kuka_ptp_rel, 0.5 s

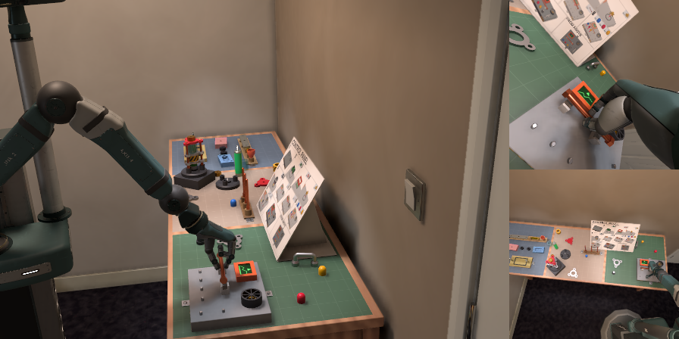R joints -79 38 107 -1 -6, 163 575 83, 6 -3 -100, 11 99 -2, 1, tips 17 35 124, 16 58 125, 7 45 63. Torso joints 656. Base. Camera 1433 243 867, -88 30 -36, 34 94 -4

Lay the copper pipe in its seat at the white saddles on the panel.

PTP_REL {A1 0.25, A2 3.17, A3 -0.91, A4 -2.13, A5 -0.50}
GRIP(0.0)
